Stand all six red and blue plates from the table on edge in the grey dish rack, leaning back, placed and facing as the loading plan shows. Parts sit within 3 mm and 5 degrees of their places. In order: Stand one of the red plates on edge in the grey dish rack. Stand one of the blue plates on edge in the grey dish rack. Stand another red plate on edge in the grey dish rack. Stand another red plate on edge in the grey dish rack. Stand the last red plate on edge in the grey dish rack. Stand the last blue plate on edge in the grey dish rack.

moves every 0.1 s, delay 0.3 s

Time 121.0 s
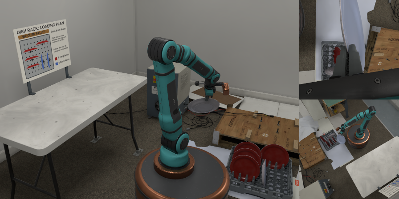C526 R605716693502593536510464593003

R569535486492525502500
R568535486493525503500
R567536487493525503500
R567537487494525504500
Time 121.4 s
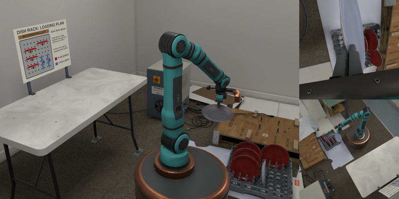C526 R624726690508596526532472591003

R567537489494525504500
R566538489495525504500
R566538490495525504500
R565538490496525504500
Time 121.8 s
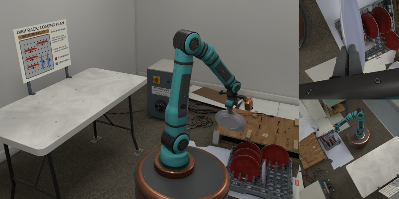C526 R648739685510598515559482579003

R565538491496525504500
R565538492497525504500
R565538492497525504500
R565538493498525504500
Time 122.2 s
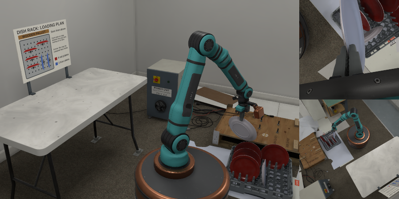C526 R666749683508599508577488563003

R565538493498525504500
R565538493499524504500
R564539493499524505500
R563539492499524505500
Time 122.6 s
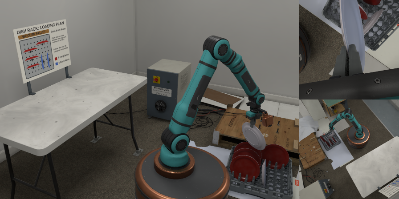C526 R689763680504600503593495537003

R562540492499524505500
R561541492499523505500
R559542492500523505500
R558544491500523504500
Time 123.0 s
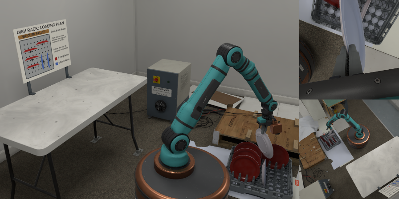C526 R707774678499600501599500514003

R555546490500522504500
R553548491500521505500
R547549491501519505500
R540547492501517504500
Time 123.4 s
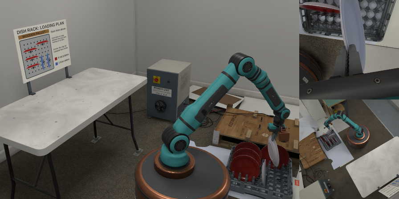C526 R728789675493600502599507485003

R529542493501513503500
R520535495501509502500
R511526498500505501500
R506517499
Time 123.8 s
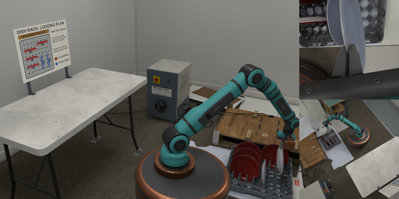C526 R743805672488599504593513465003

hold
hold
R500500500
hold
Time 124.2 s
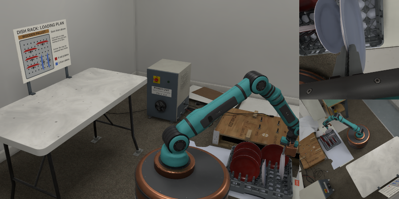C526 R747814671487599505590514460003

R499499500500500499500
hold
hold
hold
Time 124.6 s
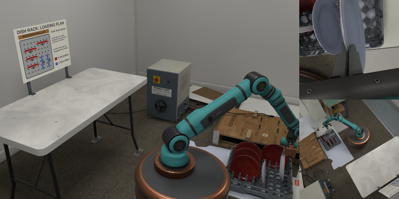C526 R747815671487599505590514460003

hold
hold
R499497499
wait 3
R501515499501501501500
R502533499501502502500
